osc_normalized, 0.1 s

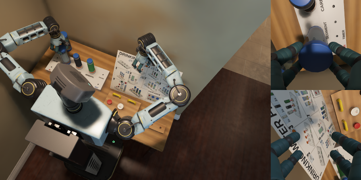R 466 -168 312, 0 0 -100, -92 38 0, 51, tips 19 -34 131, 19 33 131, -19 34 131, -19 -33 131. L 435 365 198, 0 0 -100, -98 21 0, 41, tips 19 28 131, 19 -29 131, -19 -29 131, -19 29 131. Base. Camera -152 -295 1322, 41 9 -91, 37 -92 8

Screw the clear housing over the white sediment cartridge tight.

[0.000, 0.000, 0.000, 0.000, 0.000, 0.000, 0.08, 0.000, 0.000, 0.000, 0.000, 0.000, 0.000, 0.000, 0.000, 0.000, 0.000, 0.000, 0.000, 0.000, 0.000, 0.000, 0.000, 0.000, 0.000, 0.53, 0.001, 0.011, 0.002, 0.000, -0.017, 0.005, 0.000, -0.019, 0.005, 0.000, 0.020, 0.004, 0.000, 0.000, 0.000]
